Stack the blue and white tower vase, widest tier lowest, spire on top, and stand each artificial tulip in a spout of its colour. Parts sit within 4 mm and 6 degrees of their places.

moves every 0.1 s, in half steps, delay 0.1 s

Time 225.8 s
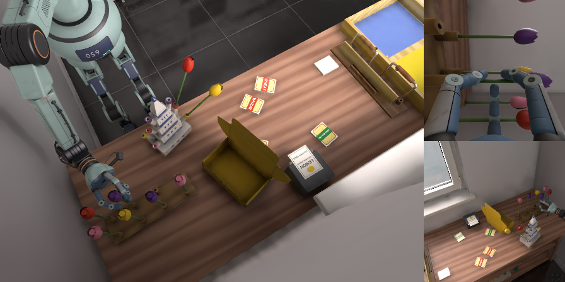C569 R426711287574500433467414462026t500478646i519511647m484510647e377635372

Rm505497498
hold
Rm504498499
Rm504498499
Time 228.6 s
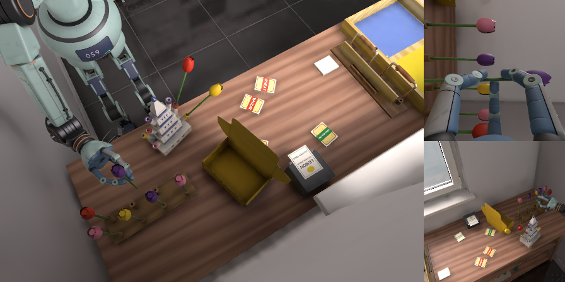C569 R436685300579501439471412461019t500477646i520510647m493504644e380611381

R556446573496484505500
R557448571496482505500
R557448569496480505500
R557448569496478507500
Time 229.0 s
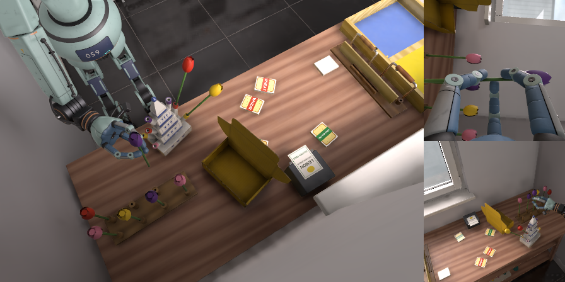C569 R448674317586503449480410461019t500477646i520510647m493504644e385598391

R555448571496476507500
R555448571496474507500
R554448572495474509500
R547450574495474509500
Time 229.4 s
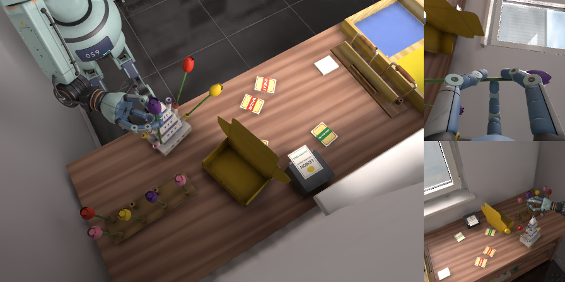C569 R462661335594507466493408462019t500477646i520510647m493504644e387585403

R542452583496474507500
R527462591496480507500
R513470595496484505500
R502478595499488504500
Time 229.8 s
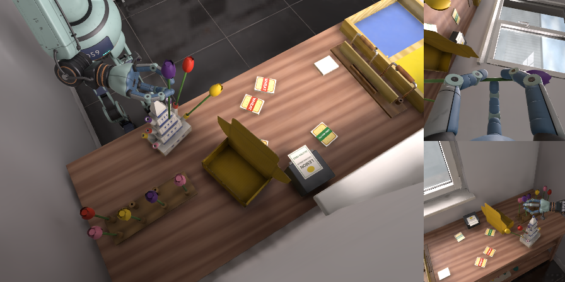C569 R469653355597511481504407464019t500477646i520510647m493504644e386576416

R495486585499492502500
R491502565499494502500
R489518539
R492526516500496500500
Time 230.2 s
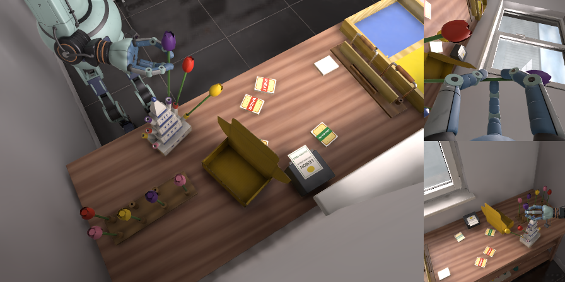C569 R467652369598513484507407465019t500477646i520510647m493504644e385572422

R495526503
R497516497
hold
hold
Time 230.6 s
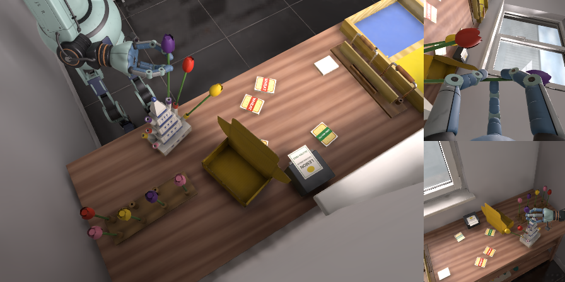C569 R466656370598513486507407465019t500477646i520510647m493504644e386574420

R500500500
hold
R500506500
R499514502502502501500
R498518499
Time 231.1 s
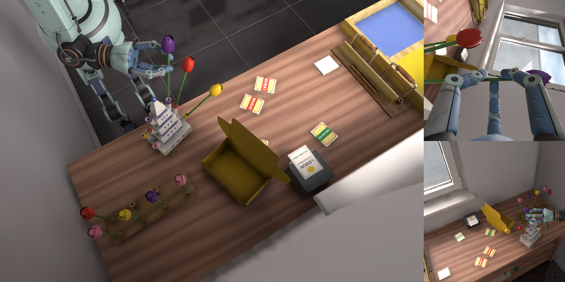C569 R466657370598513486507407465019t500477646i520510647m493504644e386574419

R497518497
R496522494
R496526494
R495530496
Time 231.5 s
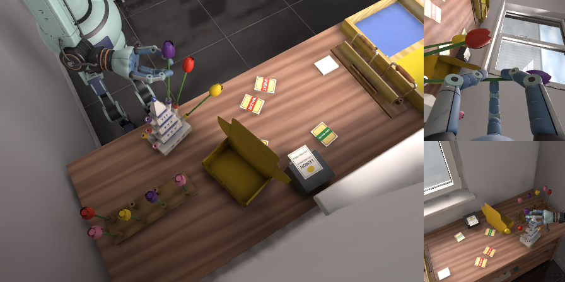C569 R465662369598513485507407464019t500477646i520510647m493504644e387577415

R495532496
R496530494
R496526494
R497520497
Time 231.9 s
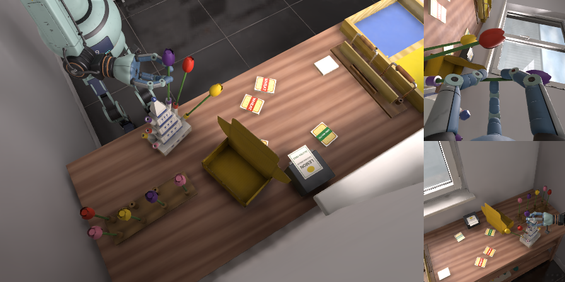C569 R464668368598513485507407464019t500477646i520510647m493504644e389580411

R499512497
hold
hold
hold
Rm497501500
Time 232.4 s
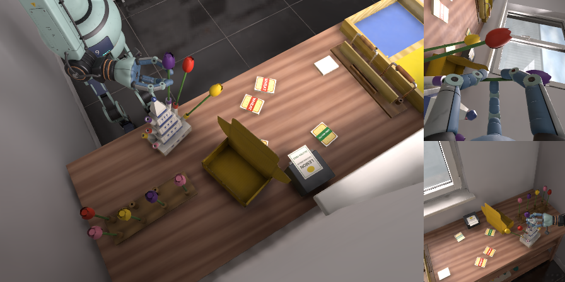C569 R464670368598513485507407464019t500477646i520510647m493504644e389582409

hold
Rm497502500
Rm498502500
Rm498502500
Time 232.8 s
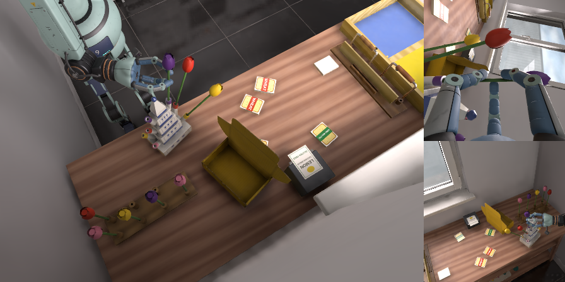C569 R464670368598513485507407464021t500477646i519511647m490505644e389582409

Rm497502500
hold
Rm496502501
Rm495503502
Rm495503502
hold
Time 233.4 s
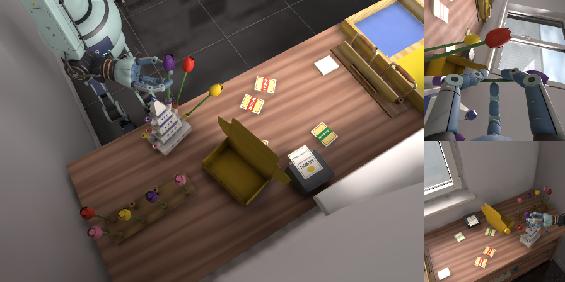C569 R464670368598513485507407464025t500478646i519511647m486508645e389582409

hold
R489500507
R475498513
R452496512m499500500
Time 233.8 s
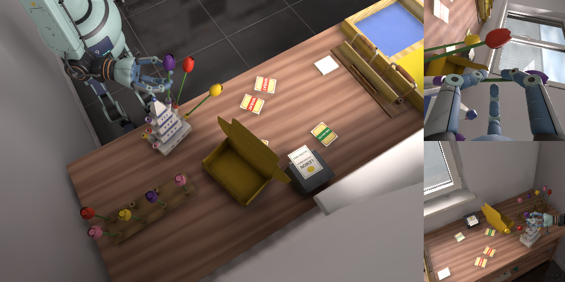C569 R462670369598513485507407464027t500478646i519511647m483510646e388581409

R434496508501500498500
R430506494501504498500
R437520475501508498500
R445538455503512497500
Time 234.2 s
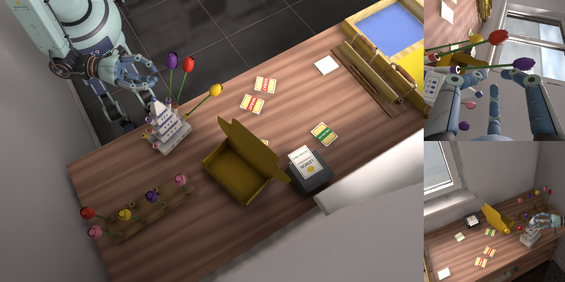C569 R450670369598512483506407464027t500478646i519511647m482510646e383580408

R448552439504516495500
R451558431504518493500
R454558428504518493500
R462556424502518494500
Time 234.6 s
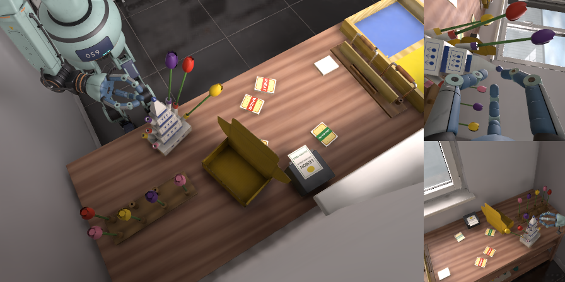C569 R438682355596509472497408461028t500478646i519511647m482510646e377594393

R471556421502520494500
R482554414504522493500
R493550411504524493500
R503548413504526493500
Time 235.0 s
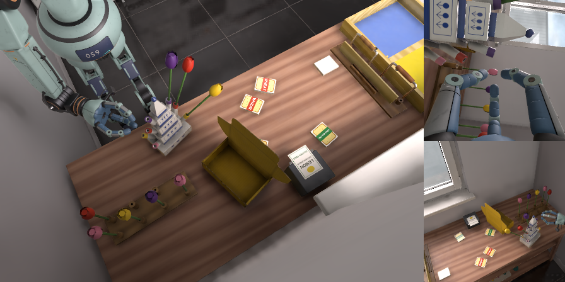C569 R432692339592505460488409460028t500478646i519511647m482510646e376604384

R510550411504526493500
R514550412504524493500
R518552413504522493500
R520552414504522495500
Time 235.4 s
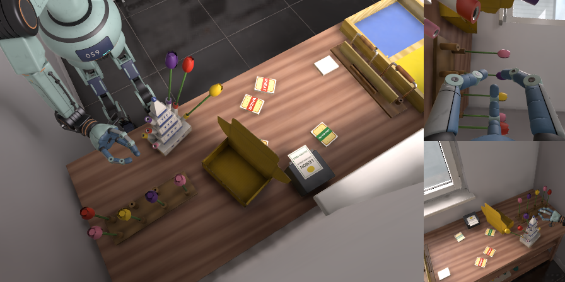C569 R434705317583501444475412461028t500478646i519511647m482510646e381622377

R525550416504520495500
R535536425504514495500
R544522437503510497500
R537508457
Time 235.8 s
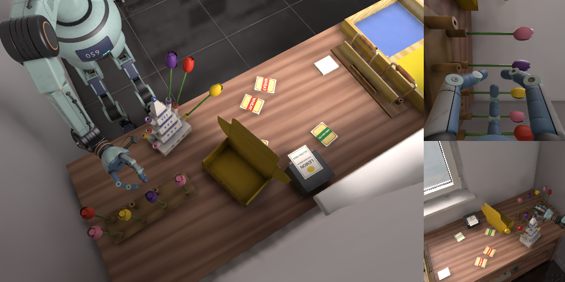C569 R438714301576500435467413462028t500478646i519511647m482510646e386633374

R527500475
R514498488
hold
hold
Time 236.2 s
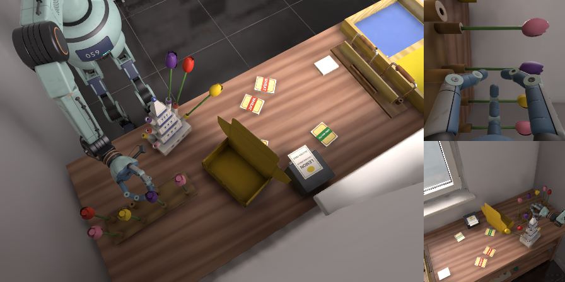C569 R444715294575500433466414462028t500478646i519511647m482510646e389637374

hold
hold
R509500492
R520500485
R531500476
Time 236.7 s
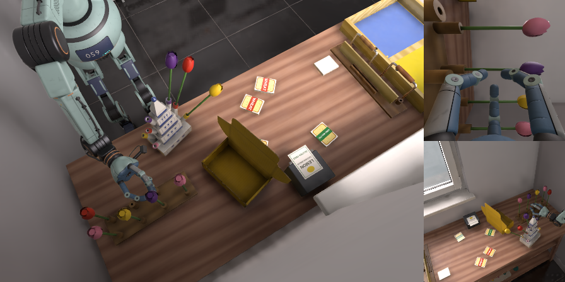C569 R445715293574500433466414462028t500478646i519511647m482510646e390638375

R535500469
R528500473
R519500479
R510500489
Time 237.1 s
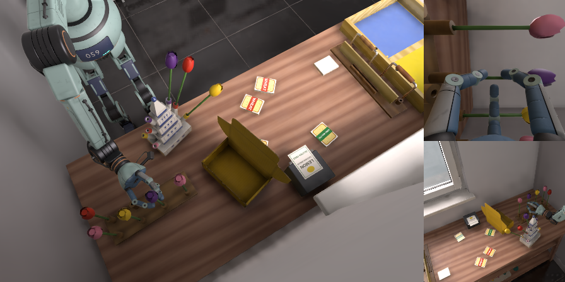C569 R452715287575500433466414462028t500478646i519511647m482510646e392642375

hold
hold
hold
hold
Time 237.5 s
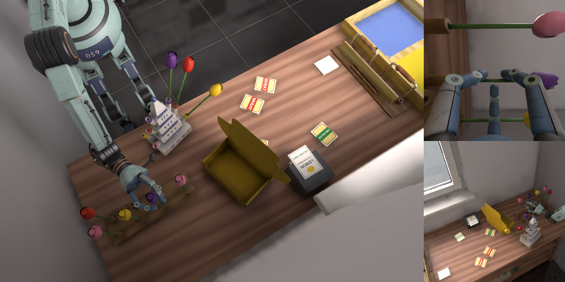C569 R453715286574500433466414462028t500478646i519511647m482510646e393642375

hold
hold
R501500498
R501500496
R501502496
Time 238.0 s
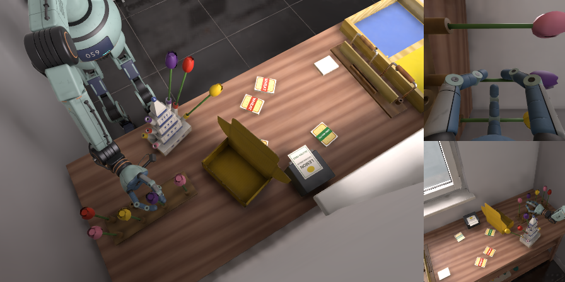C569 R453715286574500433466414462028t500478646i519511647m482510646e393642375

hold
R500500500
hold
Rm503499500
hold
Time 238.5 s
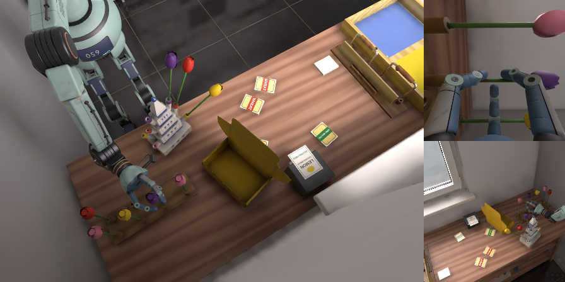C569 R453715286574500433466414462027t500478646i519511647m482510646e393643375

Rm503498500
Rm504498500
Rm504498499
Rm504498499
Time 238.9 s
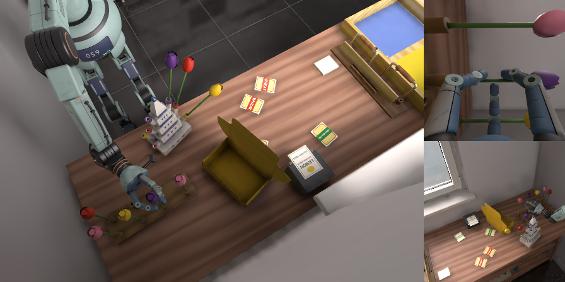C569 R453715286574500433466414462025t500478646i519511647m486508647e393643375

Rm504497498
Rm504497499
Rm504497499
Rm504498499
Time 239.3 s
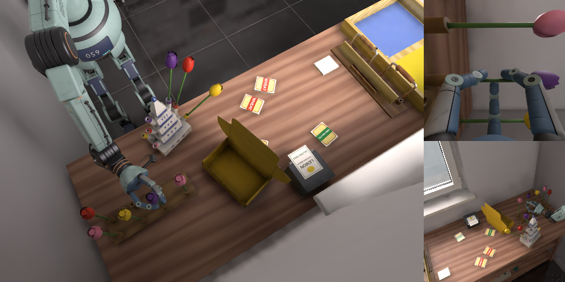C569 R453715286574500433466414462021t500478646i519511647m491505645e393643375

Rm505498498
Rm505498498
Rm505497497
R500498500m506497497
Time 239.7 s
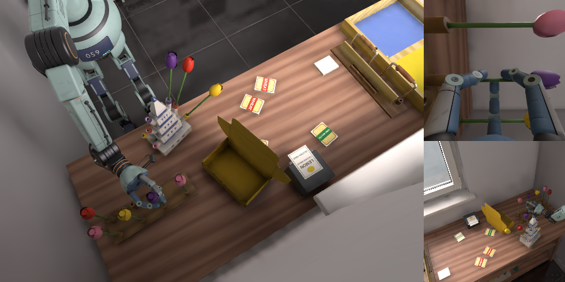C569 R453715286574500433466414462019t500478646i519511647m493504644e393643375

R500492500
R500482500m506497497
R500466500
R500452500
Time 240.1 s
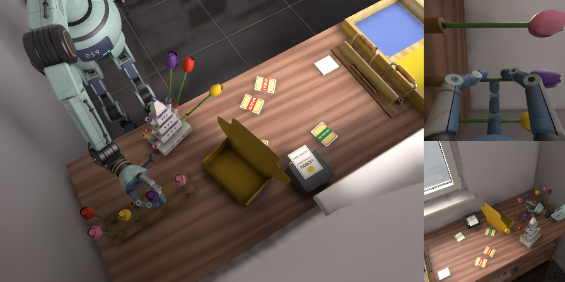C569 R453712286574500433466414462018t500477646i520510647m494503644e393641375

R500446500
R501448498
R501460498
R500476500
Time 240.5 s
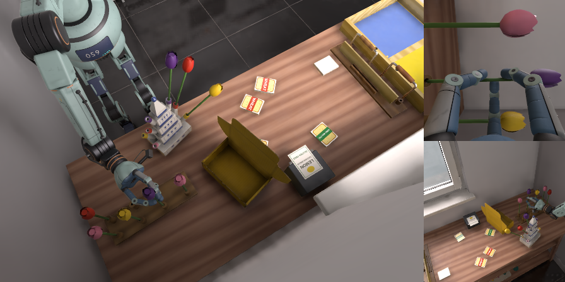C569 R453701286574500433466414462018t500477646i520510647m495503644e392631377

R500488500
hold
hold
R499492510
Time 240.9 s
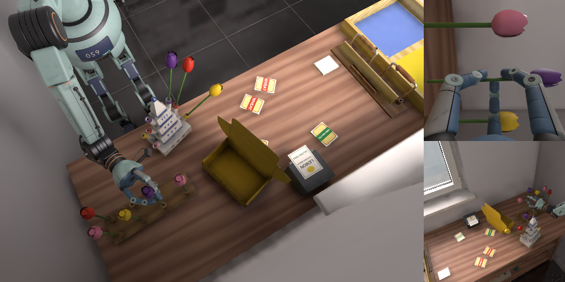C569 R453699286574500433466414462018t500477646i520510647m495503644e392629377

R494482523503498499500
R488466542504494495500
R483450560507492492500
R481438572507490492500
